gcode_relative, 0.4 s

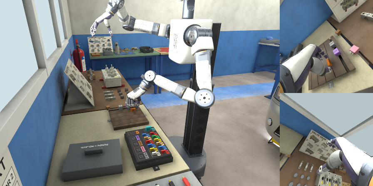R 595 -63 1261, 0 0 -100, 100 0 0, 96, tips 15 -12 123, 21 106 124, 4 106 125, -13 107 122, -28 104 102. L 442 185 848, 4 1 -100, -99 -11 -4, 20, tips 15 -22 124, 15 -72 125, 6 -43 74, -10 -40 66, -21 -39 60. Base. Camera 579 1133 1352, -17 -90 -39, -98 19 0

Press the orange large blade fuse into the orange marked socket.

T2 G91 G1 X0.2 Y0.3 Z-4.0 A0.0 B0.0 C0.0 S18.9
T2 M100 (thumb) 0.0 -2.1 0.0
T2 M100 (index) 0.0 2.4 0.0
